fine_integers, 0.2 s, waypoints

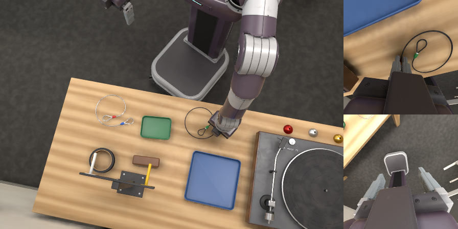R 328 -124 1059, 0 0 -100, 0 -100 0, 94. L 385 390 821, 0 0 -100, -6 -100 0, 8. Base. Camera 648 367 1888, -18 -14 -97, -63 78 0
32802,-12352,105922,31402,0,-47,9400,38466,39008,82127,-31390,996,49,822,0,0,0

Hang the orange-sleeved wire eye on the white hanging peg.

32751,-12382,105939,31416,2,-16,9400,38950,38383,85403,-31117,2075,-350,0,14,-12,3
